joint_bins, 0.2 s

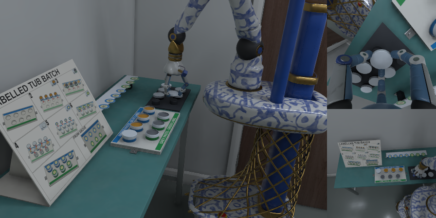R joints -48 23 -41 136 32 30 -26, 368 59 63, 0 1 -100, 99 12 0, 47, tips 0 -31 146, 27 16 145, -27 16 145. Torso joints 500. Base. Camera 192 1422 578, 14 -91 -40, -98 -18 6

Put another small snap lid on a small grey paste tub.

101 127 118 121 122 138 153 58 128 127 129 129 128 128 127 128 128 128 128 128 128
